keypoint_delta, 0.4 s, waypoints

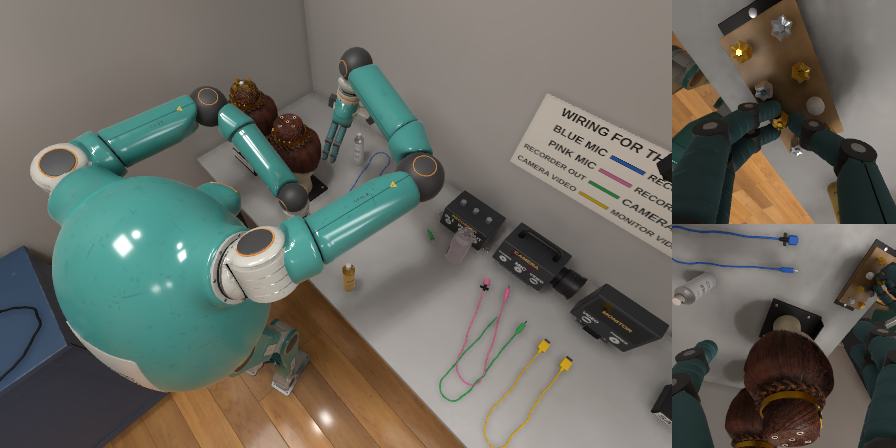R -18 667 719, -19 98 8, -38 0 -92, 122, tips 0 -70 145, 12 69 146, -12 70 146. L -125 900 520, 3 100 1, 98 -3 21, 5, tips 0 11 145, 12 -11 147, -12 -10 146. Base. Camera 948, -3 84 55, 100 4 0

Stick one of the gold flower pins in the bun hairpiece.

R500500500502500504498500496t500501500i500500500m500500500 L500473500495501498504500500t500496498i500502500m500501499 B500500500
